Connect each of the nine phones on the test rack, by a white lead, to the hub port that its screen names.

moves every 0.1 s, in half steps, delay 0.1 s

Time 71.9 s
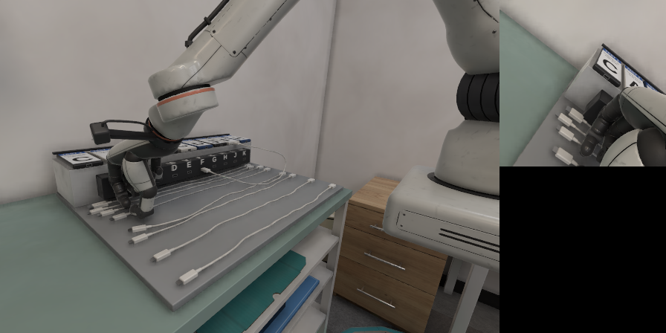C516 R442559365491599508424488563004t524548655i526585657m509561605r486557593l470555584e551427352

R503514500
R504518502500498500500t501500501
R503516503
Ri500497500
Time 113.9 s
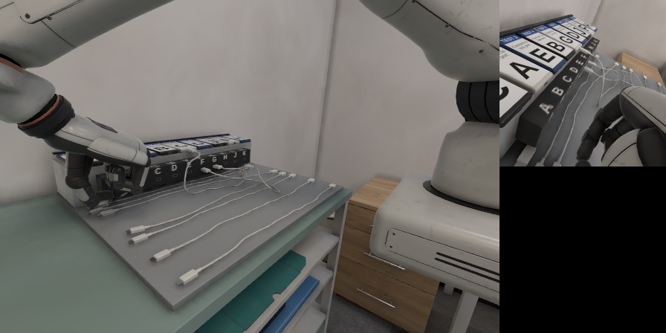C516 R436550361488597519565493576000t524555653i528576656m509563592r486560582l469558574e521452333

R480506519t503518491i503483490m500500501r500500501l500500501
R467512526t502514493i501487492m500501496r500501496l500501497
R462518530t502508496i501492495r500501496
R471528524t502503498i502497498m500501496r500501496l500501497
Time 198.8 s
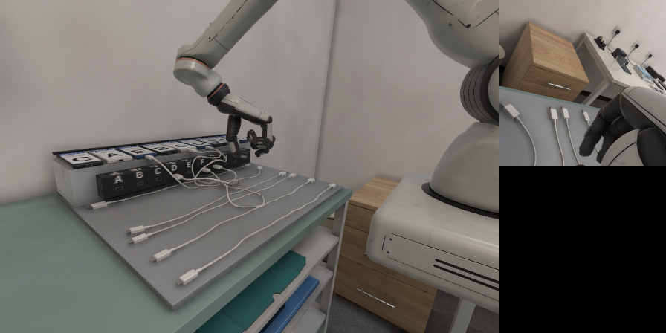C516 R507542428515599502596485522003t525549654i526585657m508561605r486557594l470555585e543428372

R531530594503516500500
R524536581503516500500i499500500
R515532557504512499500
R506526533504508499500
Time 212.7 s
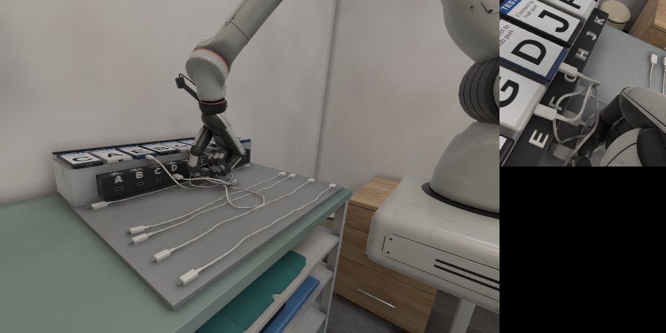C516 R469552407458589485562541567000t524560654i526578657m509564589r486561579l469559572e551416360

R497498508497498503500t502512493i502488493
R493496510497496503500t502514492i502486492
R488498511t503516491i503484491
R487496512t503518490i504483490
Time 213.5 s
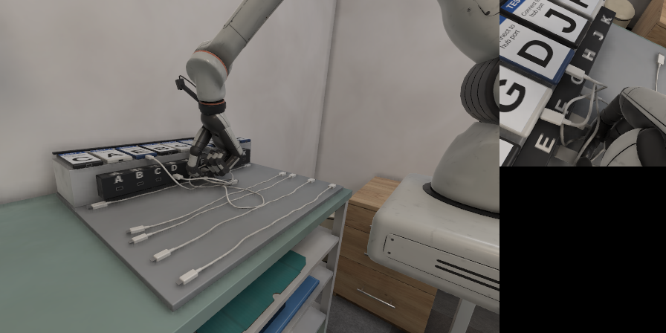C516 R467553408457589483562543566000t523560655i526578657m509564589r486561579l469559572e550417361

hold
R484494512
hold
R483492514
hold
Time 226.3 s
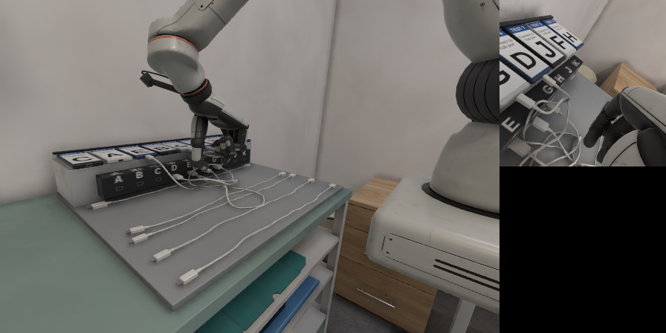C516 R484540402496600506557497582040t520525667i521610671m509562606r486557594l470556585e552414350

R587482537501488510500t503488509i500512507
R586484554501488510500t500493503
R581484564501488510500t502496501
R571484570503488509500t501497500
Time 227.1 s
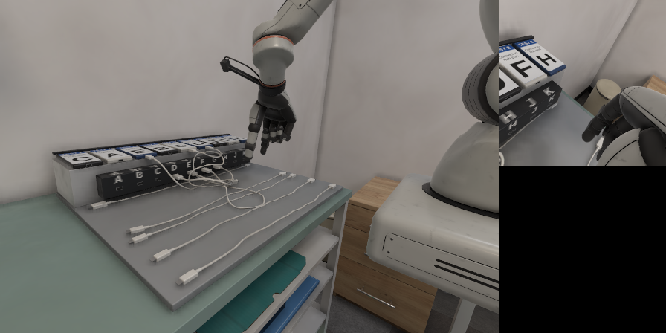C516 R509534431478598504538505592060t522510677i521622678m509562606r486557594l470556585e579404352

R501492603504488510500
R500500599504490510500
R493512583501492510500
R484524570503492509500
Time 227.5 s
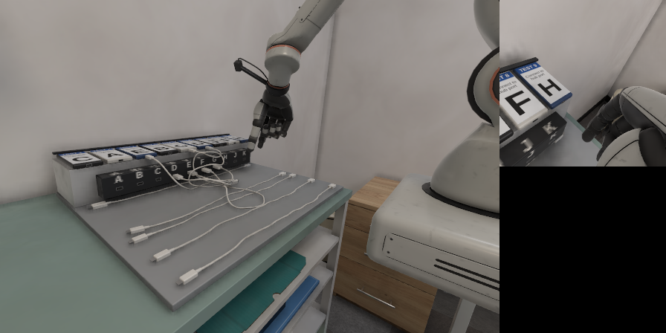C516 R508535451471596501530508595060t521510677i521622678m509562606r486557594l470556585e577406361

R473526553
R467522541
R471514527504500502500
R481508518
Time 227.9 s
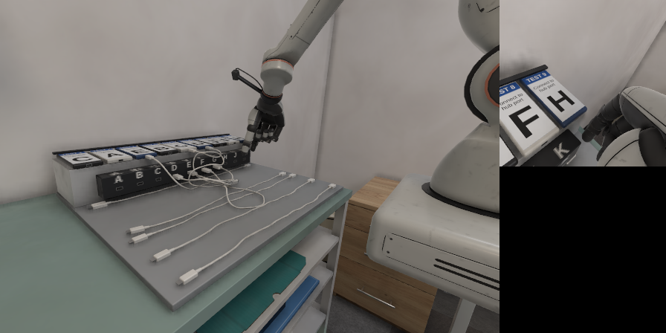C516 R502541460469595501527508596060t521510677i521622678m509562606r486557594l470556585e571410369

R490500510
R497498503
hold
hold
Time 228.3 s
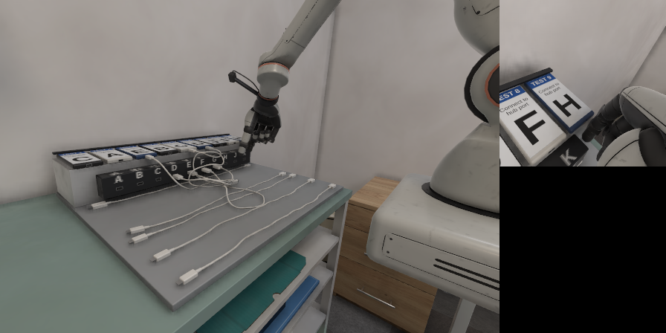C516 R500541461469595502527507596060t521510677i521622678m509562606r486557594l470556585e569411370

hold
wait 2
R500498497
hold
hold
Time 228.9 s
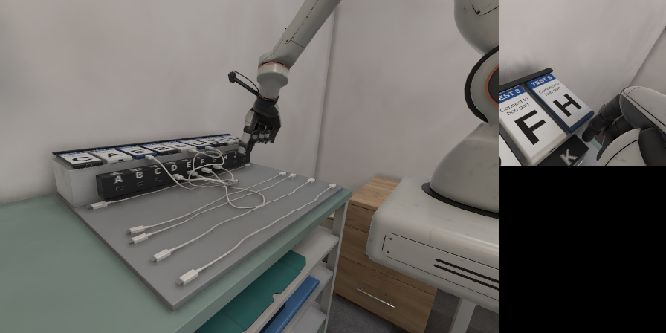C516 R500541461469595502527507596060t521510677i521622678m509562606r486557594l470556585e569411370

hold
R499508501
R496522501
R492534500
R490538501
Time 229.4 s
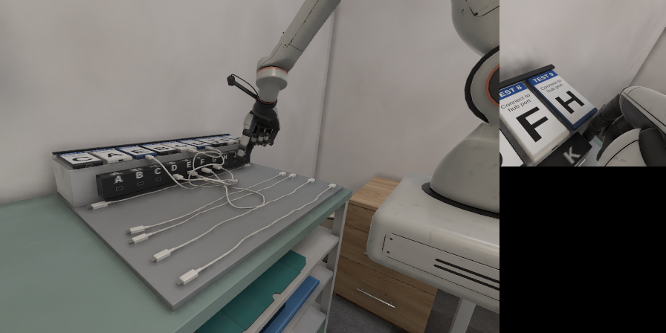C516 R499545461469595502527507596060t521510677i521622678m509562606r486557594l470556585e567413372

R492534500
R496526498
R499518496500500500500
R502512493
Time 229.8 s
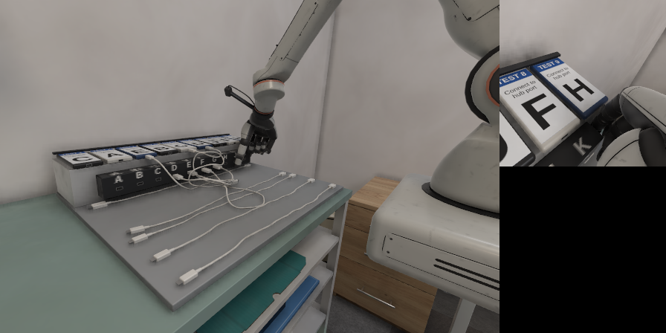C516 R498552461469595502527507596060t521510677i521622678m509562606r486557594l470556585e563416375

R509506489
R518502484
R522498482
R522498482i501498499
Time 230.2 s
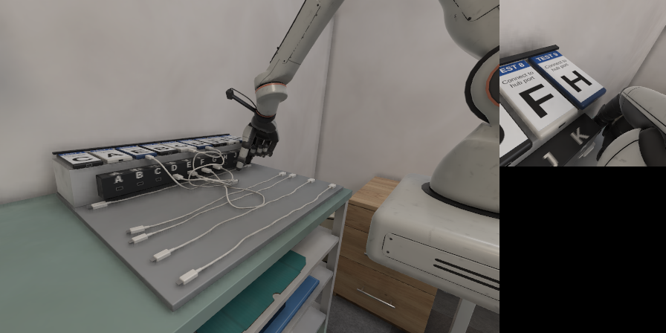C516 R500553458469595502527507596061t521510677i521623678m509562606r486557594l470556585e564415374

R522500480
R521500475
R519498471i500498500
R519498468
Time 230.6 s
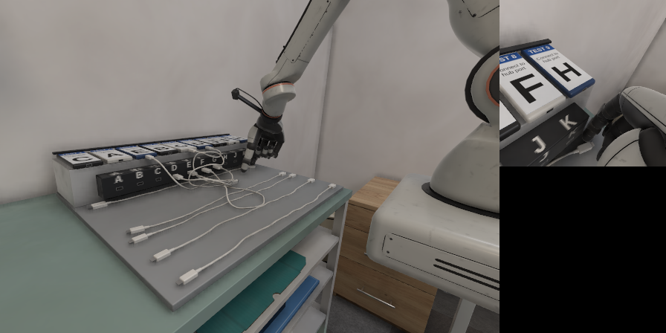C516 R504553453469595502527507596060t521510677i522622677m509562606r486557594l470556585e567412371

R519498468i499500501
R519500468
R519500471
R518500472
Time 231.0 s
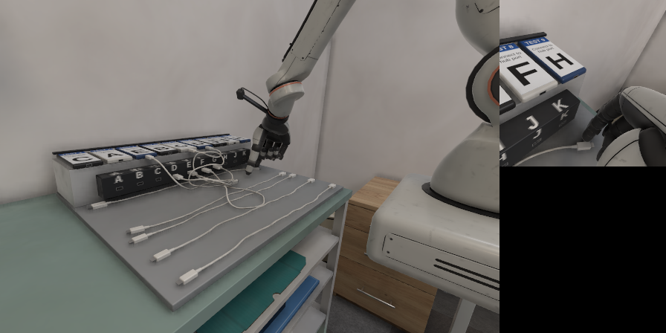C516 R508553447469595502527507596061t521510677i521623678m509562606r486557594l470556585e569410368

R515496478
R510490485
R509476492
R507462493
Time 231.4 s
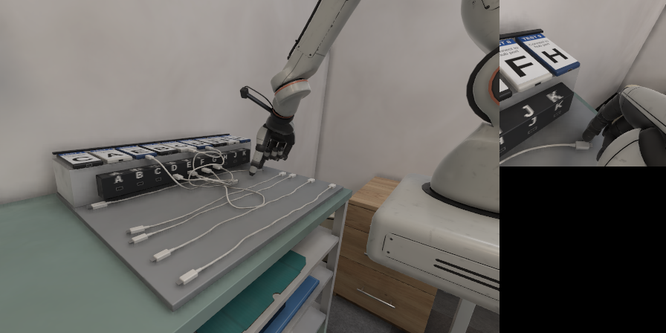C516 R510550443469595502527507596060t521510677i521622678m509562606r486557594l470556585e573408364

R507460493
R506466495
R503480497
R501494499
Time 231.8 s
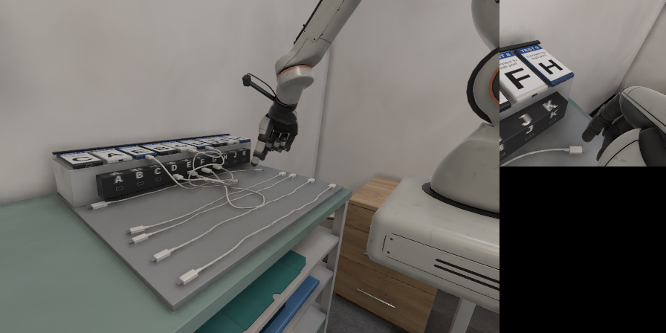C516 R511543442469595502527507596060t521510677i521622678m509562606r486557594l470556585e577405359

hold
hold
R501500501501504499500t500502500i500499500
R501502507503510497500t500504500i500496500
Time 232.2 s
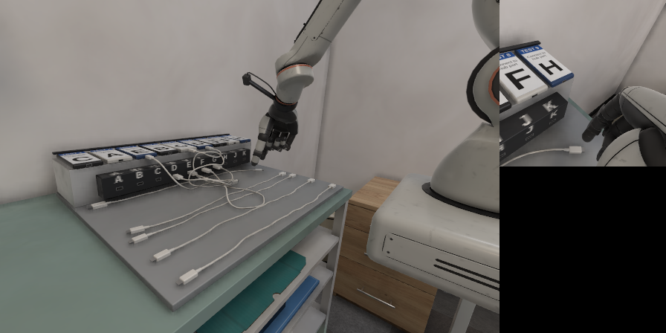C516 R511544442469595502528507596060t521511677i521622678m509562606r486557594l470556585e577405360

R501508510506520495500t500504500
R501512513509526492500t500504500i500496500
R502516517507530490500t500504500i500496500
R502516520506530489500t500504500i500496500
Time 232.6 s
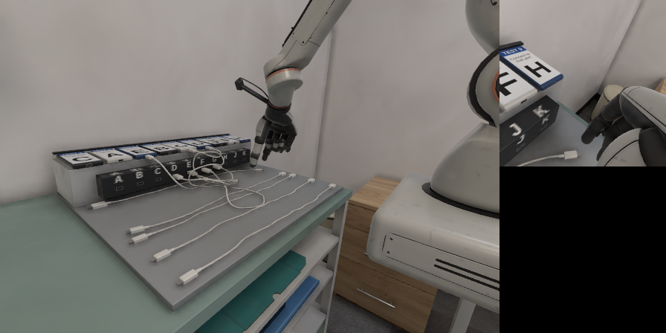C516 R512546446476596512546500589053t521515677i521617678m509562606r486557594l470556585e570408363

R504516519506530489500t500504500i500496499
R504514516506528489500t500504499i500495496
R504512513503522492500t500504497i500495493
R503508509502514496500t500504495i500495491
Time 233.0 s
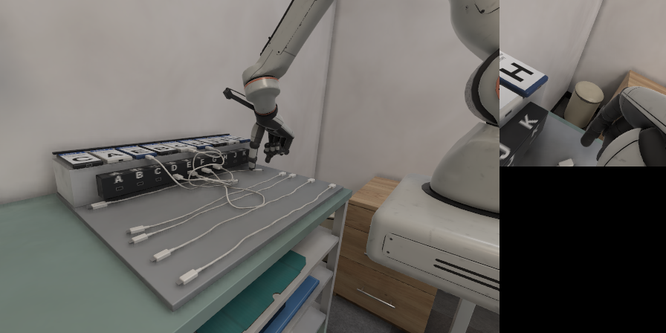C516 R513549450486597519562494578044t522521676i521610674m509562606r486557594l470556585e561414367

Rt500504492i500496491
R501498501501502499500i501496491
Rt500499500i502496491
R501500499i502496491
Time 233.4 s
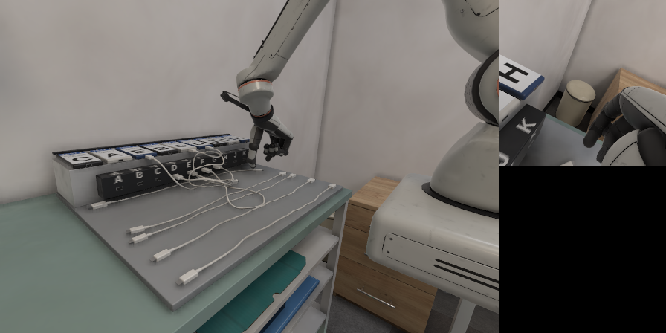C516 R513550450488597520565492576037t522525668i522605664m509562606r486557594l470556585e559415368

Rt500503496i501496494
Rt501506488i501496497
Ri500496500
Rt501504490i501495500
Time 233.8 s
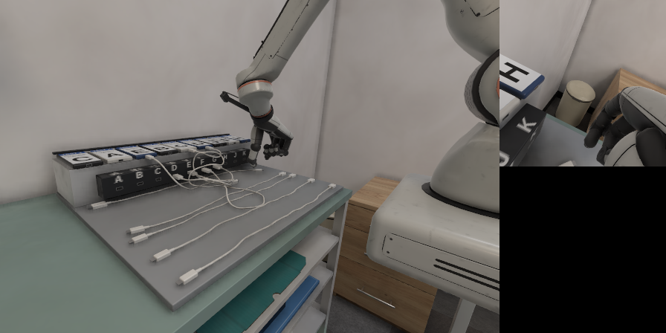C516 R513550450488597520565492576030t522529661i524599656m509562606r486557594l470556585e559415368

Rt501504494i500495500
Rt501504496i501495500
Rt501504498i501495500
Ri500495500
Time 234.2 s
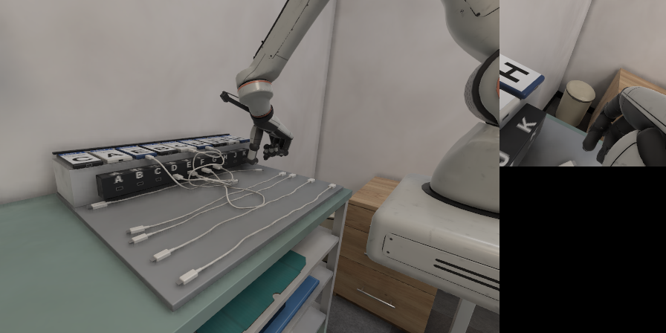C516 R513550450488597520565492576023t524533655i525593657m509562605r486557594l470556585e559415368

Rt500504500i500495500
Rt500506500i500495500
Ri501495500
Rt501505500i501495500
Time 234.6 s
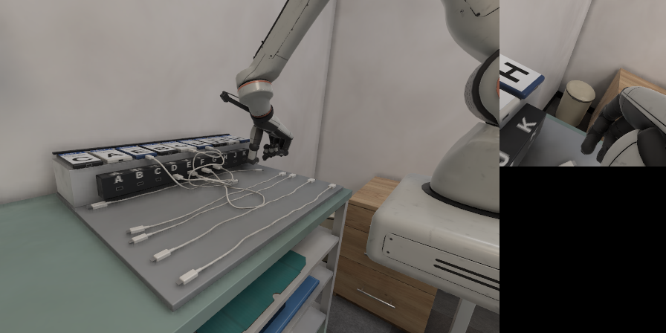C516 R513550450488597520565492576014t524539655i525587657m509562605r486557594l470556585e559415368

Rt501504500i501495500
Rt500504500i500495500
Rt500504500i500495500
Rt500504500i500495500
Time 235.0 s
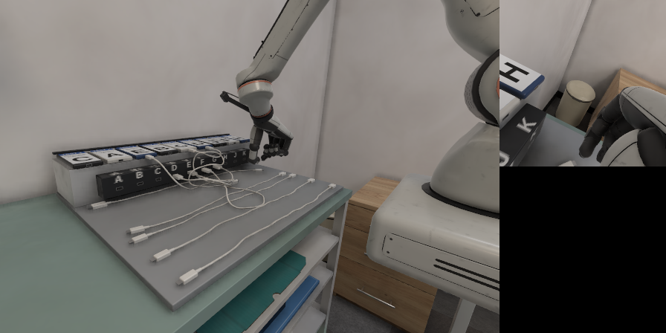C516 R513550450488597520565492576007t524544655i526582657m509562605r486557594l470556585e559415368

Rt500505500i501494500
Rt500505500i501494500
Rt500505500i501495499
Rt500505500
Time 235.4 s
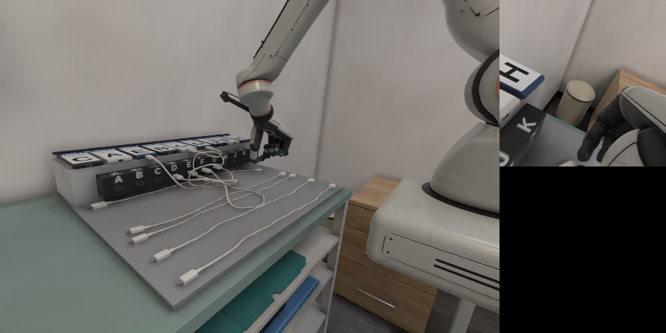C516 R513550450488597520565492576000t524550655i527575657m509562605r486557594l470556585e559415368

Rt500505500
Rt500505500
Rt500505500
Rt500505500
